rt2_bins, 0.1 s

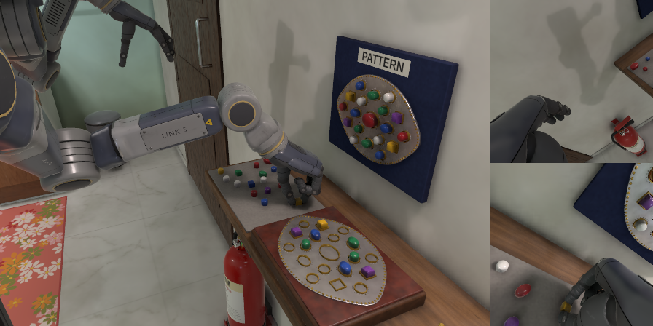R 537 -73 16, 0 0 -100, 98 -17 0, 2, tips 15 34 125, 16 60 126, 6 44 74, -9 40 66, -21 39 59. L 334 341 232, 0 0 -100, -100 0 0, 96, tips 15 12 123, 21 -106 124, 4 -106 125, -13 -107 122, -28 -104 102. Base. Camera 227 -611 424, 31 83 -47, 93 -37 -4

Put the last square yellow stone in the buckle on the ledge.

0 128 128 128 128 128 128 255 128 130 127 128 125 127 128 128 126 128 128 126 128 128 128 128 128 128 128 128 128 0 128 128 128 128 128 128 128 128 128 128 128 128 128 128 128 128 128 128
